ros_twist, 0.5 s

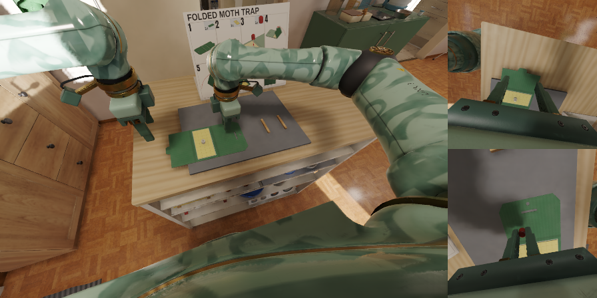R 487 -131 60, 1 -1 -100, -100 0 -1, 14. L 467 94 139, 1 1 -100, 100 -2 1, 54. Base. Camera 155 -21 445, 52 -16 -84, -29 -96 0

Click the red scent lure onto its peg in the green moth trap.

right_twist: {linear: {x: -0.036, y: 0.166, z: -0.009}, angular: {x: 0.00, y: 0.00, z: 0.00}}
right_gripper: {position: 0.008}
left_twist: {linear: {x: 0.000, y: 0.000, z: 0.000}, angular: {x: 0.00, y: 0.00, z: 0.00}}
left_gripper: {position: 0.054}
cmd_vel: {linear: {x: 0.000, y: 0.000}, angular: {z: 0.000}}
